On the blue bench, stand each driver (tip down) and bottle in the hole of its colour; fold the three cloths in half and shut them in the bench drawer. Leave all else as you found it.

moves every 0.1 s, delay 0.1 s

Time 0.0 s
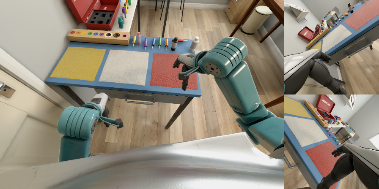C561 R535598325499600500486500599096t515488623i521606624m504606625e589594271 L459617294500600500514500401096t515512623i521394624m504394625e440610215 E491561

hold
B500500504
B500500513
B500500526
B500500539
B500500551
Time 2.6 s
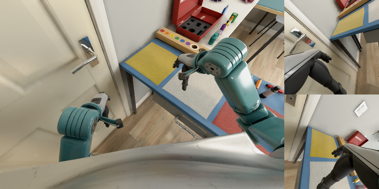C561 R535598325499600500486500599096t515488623i521606624m504606625e589594268 L459617294500600500514500401096t515512623i521394624m504394625e440610211 E491561

B560491500
B555492500
B547493501
B537494501
B525496500
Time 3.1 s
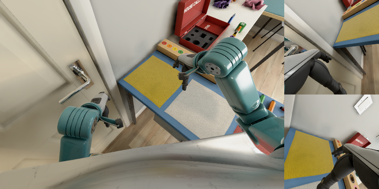C561 R535598325499600500486500599096t515488623i521606624m504606625e589594269 L459617293500600500514500401096t515512623i521394624m504394625e440610212 E491561

B512498500
hold
hold
hold
hold
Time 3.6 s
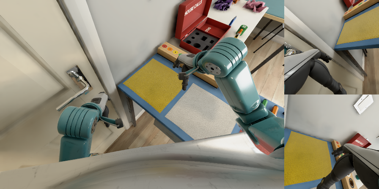C561 R535598325499600500486500599096t515488623i521606624m504606625e589594272 L459617294500600500514500401096t515512623i521394624m504394625e440610215 E491561

hold
hold
hold
R500503500e499504500 L500503500e488503505
R500510500e497512500 L500509500e484510507
R499517500e495520500 L499516501e491516505
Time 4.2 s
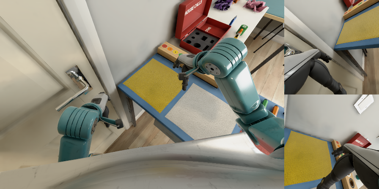C561 R535599325499600500486500599096t515488623i521606624m504606625e588595271 L459617293500600500514500401096t515512623i521394624m504394625e436610216 E491561

R500521501e495525501 L500521501e498520502
R501521501e495526502 L501521500e500522501
R500519500e495525502 L500519500e500521501
R500515499e495520502 L500515500e500516501
Re496512501 L500509500e500509501
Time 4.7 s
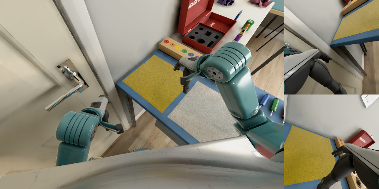C561 R536598321499600500486500599096t515488623i521606624m504606625e587596267 L460617290500600500514500401096t515512623i521394624m504394625e436609212 E491561

L501503500
hold
L500500500
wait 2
E497498
E479486
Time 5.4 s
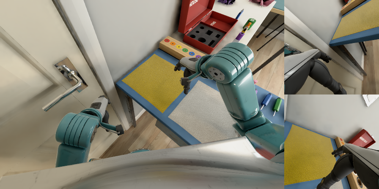C561 R536598320499600500486500599096t515488623i521606624m504606625e586597267 L460617289500600500514500401096t515512623i521394624m504394625e436610212 E491561

E449465
E415441
E390424
E381418
E391425
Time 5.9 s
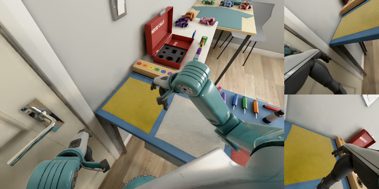C549 R508602325499600500457500590096t515488623i521606624m504606625e571602289 L444621273500600500543500410096t515512623i521394624m504394625e444614192 E474549

E418443
hold
hold
hold
hold
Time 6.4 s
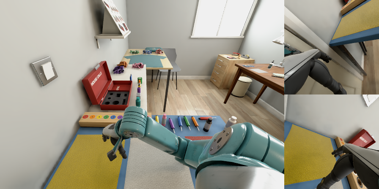C533 R467609319500600499425500566096t515488623i521606624m504606625e540608312 L430628246500600500576500435096t515512623i521394624m504394625e463621172 E450532

hold
hold
hold
R504496507500497500500t500502500i500499500m500499500
R509492516500493500500t500506502i500496501m500498500e517487515
R515487527500490500500t500503501m500496500e532474527
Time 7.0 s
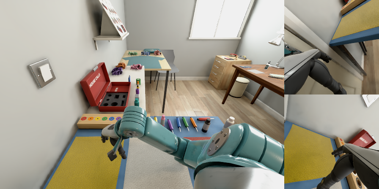C532 R468608322500600500421500561096t515490624i521604625m504605625e543606315 L430628245500600500576500435096t515512623i521394624m504394625e463621172 E450532

R519483534500487500500t500504501i500495501m500498500e537470527
R521481538500486500500t500503500m500495500
R521481538500485500500t500504501i500497501m500499500
R520481537500485500500t500512502i500492501m500495500
R520482536500486500500t500503500i500496500m500496500
